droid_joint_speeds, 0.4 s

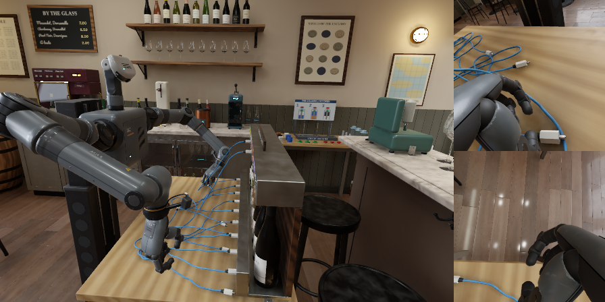R joints 28 117 -55 103 -68 60 -61, 426 -460 178, 34 50 -80, -41 -69 -60, 11, tips 17 27 107, 26 66 109, 6 43 75, -13 41 67. L joints 58 78 -96 81 -55 73 62, 399 349 28, -14 20 -97, 53 84 10, 12, tips 17 -27 108, 26 -66 109, 6 -44 75, -13 -40 67. Torso joints 667. Base. Camera 601 -997 636, -7 96 -28, 100 8 2

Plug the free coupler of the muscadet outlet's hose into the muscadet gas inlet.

[0.00, 0.00, 0.00, 0.00, 0.00, 0.00, 0.00, 0.88, 0.000, 0.000, 0.000, 0.000, 0.000, 0.000, 0.000, 0.000, 0.000, 0.000, 0.000, 0.000, -0.03, -0.11, -0.01, -0.15, -0.03, 0.03, -0.14, 0.88, 0.000, 0.000, 0.000, 0.000, 0.000, 0.000, 0.000, 0.000, 0.000, 0.000, 0.000, 0.000, 0.000, 0.000, 0.000, 0.000]
